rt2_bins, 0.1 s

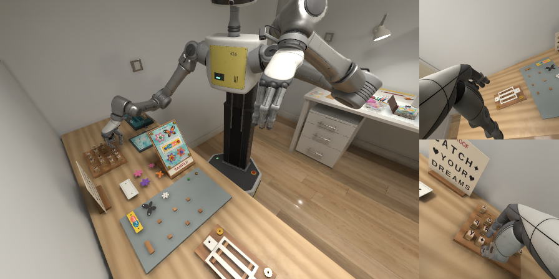R 668 -405 95, -2 0 -100, 95 -31 -2, 10, tips 15 32 134, 17 70 136, 7 47 80, -11 44 71. L 593 357 474, 0 0 -100, -100 0 0, 104, tips 9 10 133, 25 -112 135, 7 -113 135, -11 -113 131. Base. Camera 1015 451 712, -65 -43 -63, -52 85 -4

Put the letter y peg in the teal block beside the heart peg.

0 134 134 123 128 127 129 230 128 128 128 128 128 128 128 128 128 128 128 128 128 128 128 128 128 128 0 128 128 128 128 128 128 128 128 128 128 128 128 128 128 128
